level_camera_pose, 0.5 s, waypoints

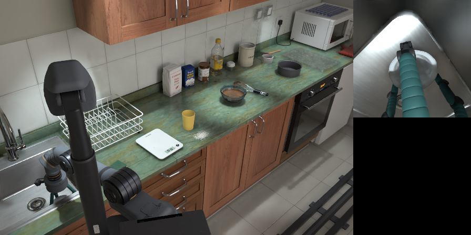R -562 1286 1112, 0 100 0, 68 0 -73, 104. Base. Camera 2041, 0 56 83, 100 0 0
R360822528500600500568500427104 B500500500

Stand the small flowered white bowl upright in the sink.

R360823528500600500568500427128
